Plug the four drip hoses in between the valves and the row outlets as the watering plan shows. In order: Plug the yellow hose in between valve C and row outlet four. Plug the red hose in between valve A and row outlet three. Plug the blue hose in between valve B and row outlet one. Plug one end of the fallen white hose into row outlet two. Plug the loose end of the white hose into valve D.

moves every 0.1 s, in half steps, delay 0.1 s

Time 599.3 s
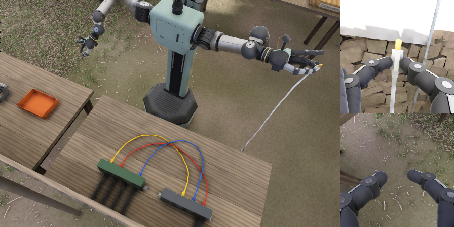C560 R355809555436571470457500590025t500478645i523602629m500521647r477601631e416748651 L638645386577476440437493422007t500512645i523417644m500487646r477423645e634706471

R499466501e499464499 L500464503e500466497
R500460500e499462499 L500462503e500462497
R501456501e499458499 L502456504e499456499
R500456503e500458500 L502456504e499458499
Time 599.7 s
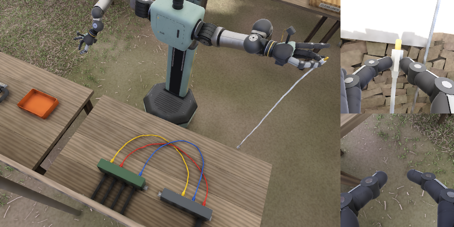C560 R354801555436571470457500590025t500478645i523602629m500521647r477601631e416740651 L637637386577476440437493422007t500512645i523417644m500487646r477423645e634698471

R500458503e500458500 L502456504e499458499
R501458501e499458499 L501458501e500458500
R501458501e499458499 L501456501e500458500
R501456501e499458499 L502456504e499458499
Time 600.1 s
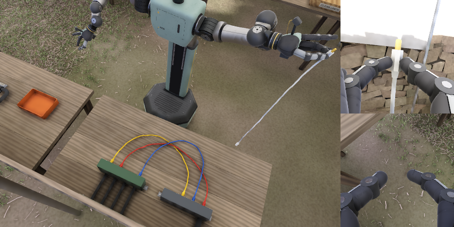C560 R354792555436571470457500590025t500478645i523602629m500521647r477601631e416730651 L637627386577476440437493422007t500512645i523417644m500487646r477423645e634688471

R500458503e500458500 L502458504e499458499
R500458503e500458500 L500458503e499460499
R500456503e499458499 L500456503e499458499
R501458501e499460499 L502458504e499460499
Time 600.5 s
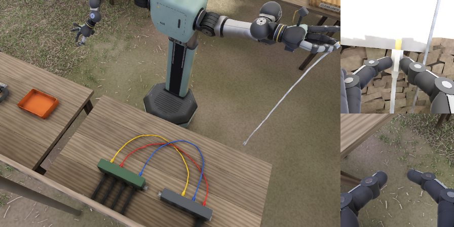C560 R354783555436571470457500590025t500478645i523602629m500521647r477601631e416721651 L637618386577476440437493422007t500512645i523417644m500487646r477423645e634679471

R501460501e499460499 L502458504e500460500
R501462501e499460499 L503460503e500462500
R500460503e499460499 L501458501e499460499
R500462503e500462500 L500462503e499462499
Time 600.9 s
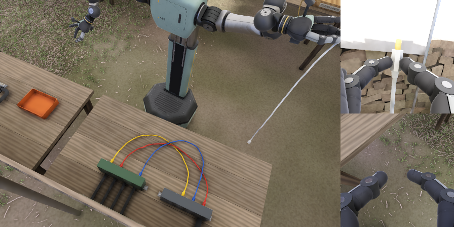C560 R354774555436571470457500590025t500478645i523602629m500521647r477601631e416712651 L637609386577476440437493422007t500512645i523417644m500487646r477423645e634670471

R500462503e500464500 L502462504e499462499
R501460501e499462499 L502460504e499462499
R501462501e499462499 L502460504e499462499
R501466501e499464499 L502464504e500466497
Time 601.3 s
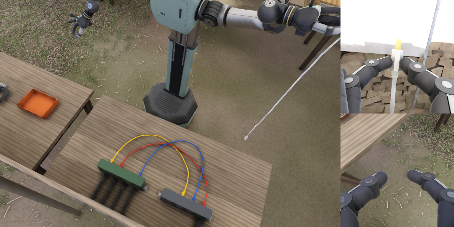C560 R354765555436571470457500590025t500478645i523602629m500521647r477601631e416704651 L637601386577476440437493422007t500512645i523417644m500487646r477423645e634662471

R500470503e500462500 L502470504e503470497
R500476503e500468500 L500478503e503476497
R500484503e500482500 L501486501e500484497
hold
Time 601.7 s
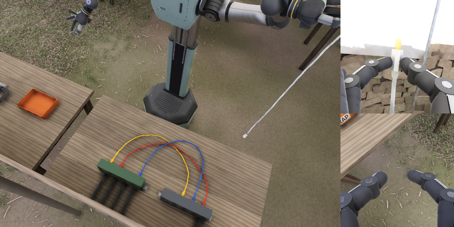C560 R354759555436571470457500590025t500478645i523602629m500521647r477601631e417696651 L637595386577476440437493423007t500512645i523417644m500487646r477423645e634655471

hold
hold
hold
L502496504
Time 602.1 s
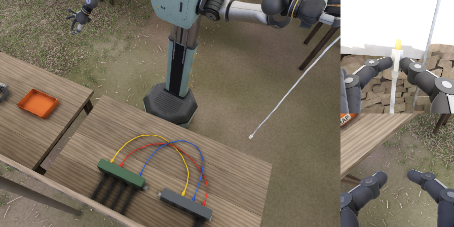C560 R354759555436571470457500590025t500478645i523602629m500521647r477601631e417696651 L637594386577476440437493422007t500512645i523417644m500487646r477423645e634655471

hold
hold
hold
hold
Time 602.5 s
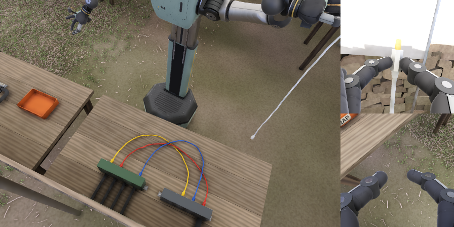C560 R354759555436571470457500590025t500478645i523602629m500521647r477601631e417696651 L638594386577476440437493422007t500512645i523417644m500487646r477423645e634654471

hold
hold
hold
hold
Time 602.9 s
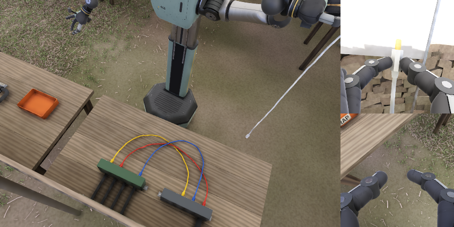C560 R354759555436571470457500590025t500478645i523602629m500521647r477601631e417696651 L637594386577476440437493422007t500512645i523417644m500487646r477423645e634654471

hold
hold
hold
hold
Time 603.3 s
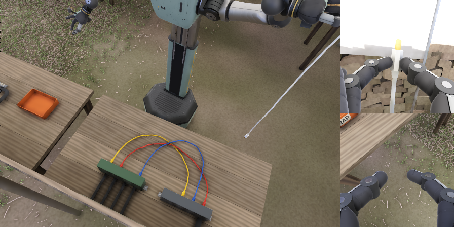C560 R354759555436571470457500590025t500478645i523602629m500521647r477601631e417696651 L637594386577476440437493422007t500512645i523417644m500487646r477423645e634654471

hold
hold
hold
hold
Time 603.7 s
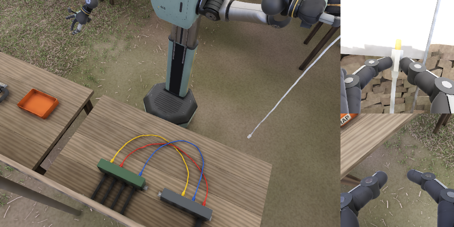C560 R354758555436571470457500590025t500478645i523602629m500521647r477601631e417696651 L637594386577476440437493422007t500512645i523417644m500487646r477423645e634654471

hold
L496498496
L491496486
L485496475500502500500
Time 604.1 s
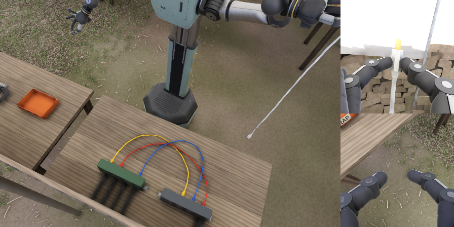C560 R354758555436571470457500590025t500478645i523602629m500521647r477601631e417696651 L637594385577476440437493422007t500512645i523417644m500487646r477423645e634654471

L480496468500504500500
L477494457500506500500
L474494449500506500500
L474496443500506500500
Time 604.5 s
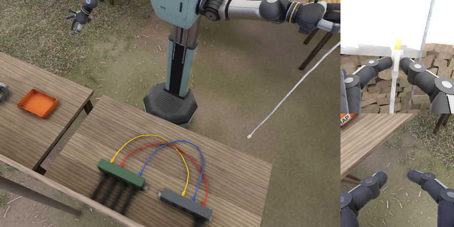C560 R354758555436571470457500590025t500478645i523602629m500521647r477601631e417696651 L632593375575476438435493424007t500512645i523417644m500487646r477423645e631648471

L475496436500506500500
L476496434500508500500t500477488
L479498434500508500500
L482500434500508500500
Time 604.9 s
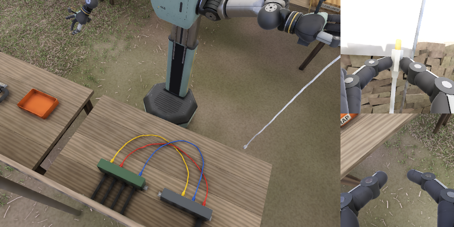C560 R354759555436571470457500590025t500478645i523602629m500521647r477601631e417696651 L626593361572477435432493427007t500512645i523417644m500487646r477423645e622641468

L482502434500508500500
L482504434500508500500
L483506433500510500500
L483510433500510500500
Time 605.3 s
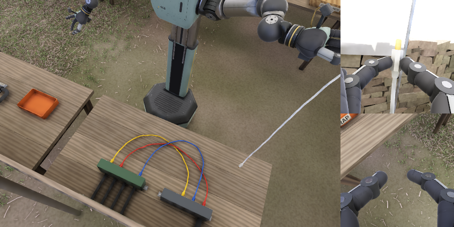C560 R354758555436571470457500590025t500478645i523602629m500521647r477601631e417696651 L622594345568477431428492431007t500512645i523417644m500487646r477423645e612637463

L485516434500510500500
L482522437500512500500
L481528441500514500500
L478538453501514501500
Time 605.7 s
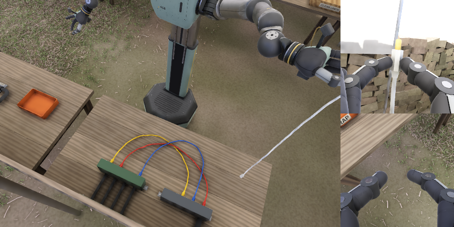C560 R354759555436571470457500590025t500478645i523602629m500521647r477601631e417696651 L618598330563477426423492437007t500512645i523417644m500487646r477423645e600638457

L475548466501514501500
L471556484501514501500
L470560503501514501500
L468560517503514503500e558524510
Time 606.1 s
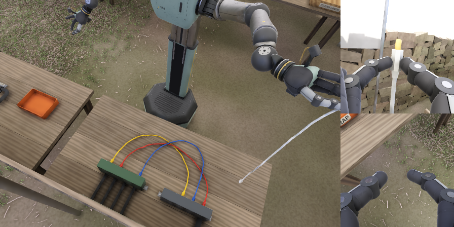C560 R354759555436571470457500590025t500478645i523602629m500521647r477601631e417696651 L611609323555479419417492445007t500512645i523417644m500487646r477423645e599642454

L468558525503512503500e557526512
L469556531503512503500e552522515
L466558534504512501500
L463560537504512501500
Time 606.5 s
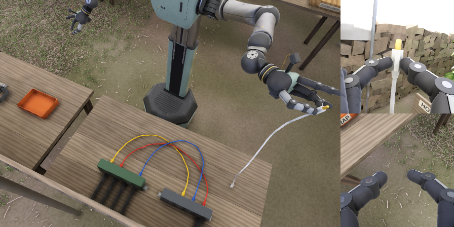C560 R355758555436571470457500590025t500478645i523602629m500521647r477601631e417695651 L604623328547482414412492453007t500512645i523417644m500487646r477423645e613647457

L463560540503510503500
L465562544504510501500
L464562545504512501500
L462564550504512501500
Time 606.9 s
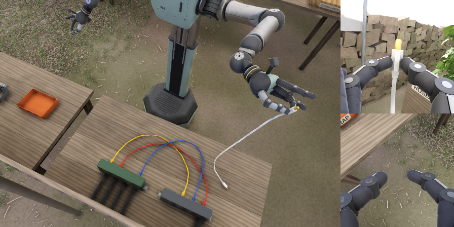C560 R354759555436571470457500590025t500478645i523602629m500521647r477601631e417696651 L595637337540485410408492461007t500512645i523417644m500487646r477423645e622653461

L461568551506510503500
L458568551507512501500
L454572553507512501500
L453574554507512501500
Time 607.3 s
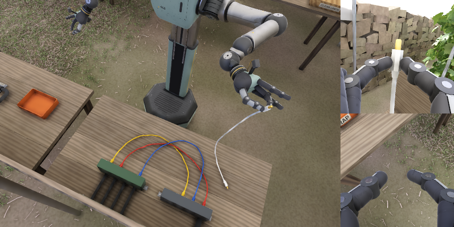C560 R354758555436571470457500590025t500478645i523602629m500521647r477601631e417696651 L585652348532489406405493469007t500512645i523417644m500487646r477423645e630660463

L451576556510514501500
L451576556510514501500
L451578556510514501500
L450578554511514500500
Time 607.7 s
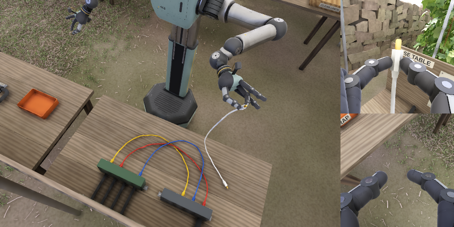C560 R354758555436571470457500590025t500478645i523602629m500521647r477601631e417696651 L574669360522496403403494478007t500512645i523417644m500487646r477423645e633667465

L447576552511514500500
L445578550511514500500
L445578547514514499500e473508473
L444580546515514498500e463510466
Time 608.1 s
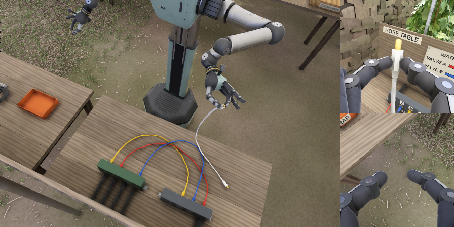C560 R354758555436571470457500590025t500478645i523602629m500521647r477601631e417696651 L562687371511504401401496489007t500512645i523417644m500487646r477423645e632671463

L444580543515514498500e460512466
L445580542515514498500e460514466
L445578539515514498500e459514468
L442580539515514498500
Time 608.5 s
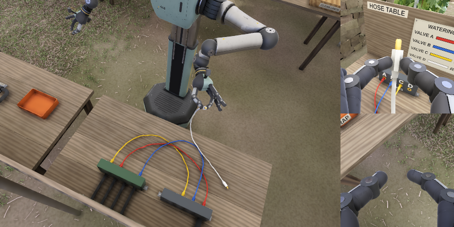C560 R354759555436571470457500590025t500478645i523602629m500521647r477601631e417695651 L548705380500515401400498499007t500512645i523417644m500487646r477423645e624674456

L441580538515514495500
L439580536517514494500
L439578534518514495500
L439578534518512495500
